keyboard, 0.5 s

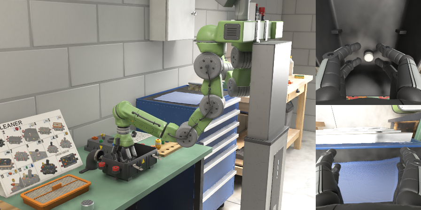R 354 420 2292, 0 100 0, -56 0 -83, 126, tips 18 -74 147, 18 74 147, -18 74 147, -18 -74 147. L -154 645 1570, 0 100 0, 81 0 -58, 30, tips 18 23 147, 18 -23 146, -18 -23 147, -18 23 147. Base. Camera 1480, 0 23 97, 100 -1 0

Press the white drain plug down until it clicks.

L> d6 r10 w5 e36
